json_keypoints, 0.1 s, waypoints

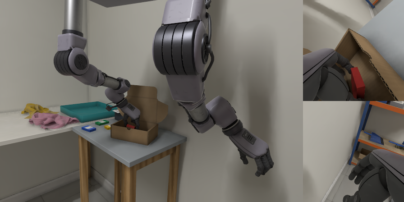R 206 -406 87, 34 -9 -94, -23 -97 1, 31, tips 15 24 124, 23 70 125, 5 70 125, -13 70 121, -33 71 109. L 338 180 55, 33 16 -93, -21 97 9, 27, tips 14 -16 124, 23 -72 125, 5 -45 63, -12 -42 56, -28 -40 51. Base. Camera -456 -372 391, 86 48 -19, 49 -87 4
{"right": {"points": [165.3, -395.5, 199.0, 212.3, -381.2, 86.6, 200.3, -431.2, 87.0], "thumb": [14.8, 23.6, 124.3], "index": [22.6, 70.1, 125.3], "middle": [5.0, 70.0, 125.0], "ring": [-12.8, 70.1, 121.4], "little": [-33.1, 71.0, 108.9]}, "left": {"points": [298.3, 160.6, 166.2, 333.2, 202.5, 56.8, 342.9, 156.9, 52.4], "thumb": [14.3, -16.5, 123.9], "index": [22.7, -71.8, 125.5], "middle": [5.0, -44.7, 62.7], "ring": [-11.7, -42.1, 56.1], "little": [-27.7, -39.7, 50.7]}, "base": [0.0, 0.0, 0.000]}

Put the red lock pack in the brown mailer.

{"right": {"points": [164.4, -396.3, 198.7, 211.5, -381.8, 86.4, 199.8, -431.2, 86.6], "thumb": [14.9, 24.2, 124.2], "index": [22.5, 69.8, 125.3], "middle": [5.0, 70.1, 125.0], "ring": [-12.8, 70.2, 121.4], "little": [-32.9, 70.3, 108.9]}, "left": {"points": [293.3, 160.3, 157.2, 344.9, 187.2, 51.0, 349.9, 155.3, 50.2], "thumb": [15.6, -29.4, 122.2], "index": [21.7, -58.8, 122.4], "middle": [5.0, -44.7, 62.5], "ring": [-11.6, -42.2, 56.0], "little": [-27.4, -39.8, 50.5]}, "base": [0.0, 0.4, 0.000]}
